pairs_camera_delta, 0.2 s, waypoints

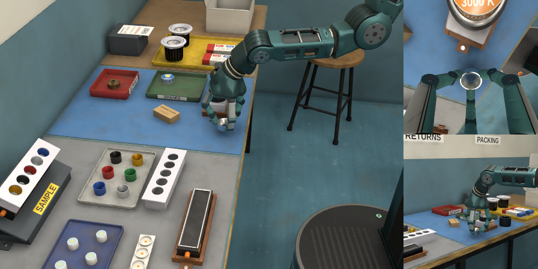R 64 -35 1249, -2 81 58, 96 19 -23, 37, tips 0 -26 152, 23 13 152, -23 13 153. Base. Camera 736, 0 -81 -59

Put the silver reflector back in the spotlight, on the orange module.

position x=-2 y=-33 z=-12 rotation rx=-0.1 ry=-2.5 rz=+6.0 grip=-15 thumb thumb_x=+0 thumb_y=+9 thumb_z=-3 index index_x=-12 index_y=-7 index_z=-5 middle middle_x=+12 middle_y=-7 middle_z=-5 | base forward=+0 left=+0 turn_left=+0.0
